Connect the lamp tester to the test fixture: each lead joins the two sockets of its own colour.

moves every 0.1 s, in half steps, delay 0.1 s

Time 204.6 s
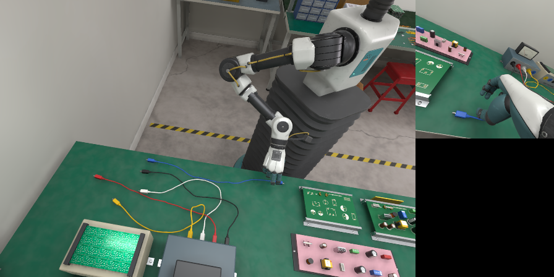C552 R586699360518598488472494404028t515525624i524569625m506568625r490540566l479539560e536629449

R526524518502474498500
R518520509502484498500
hold
hold
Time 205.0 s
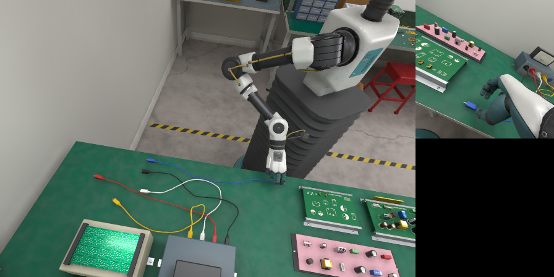C552 R590702363521597491484495401028t515525624i524569625m506568625r490540566l479539560e539630452

R504498497500500500500
hold
R504502499
R508516499
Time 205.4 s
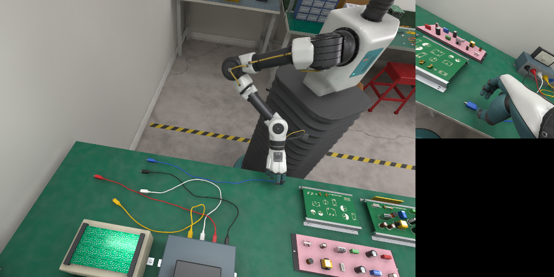C552 R590703362521597491484495401028t515525624i524569625m506568625r490540566l479539560e539630452

R514532500
R516542499
R516542499
R510534498
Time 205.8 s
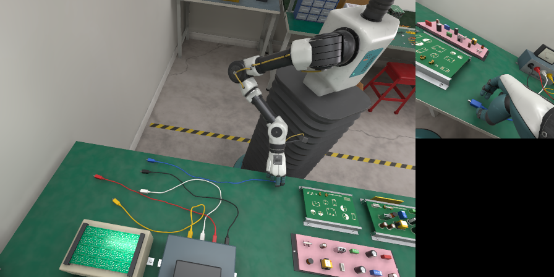C552 R592710362521597491484495401028t515525624i524569625m506568625r490540566l479539560e550639458

R504520497
R502508500
R502502500
hold
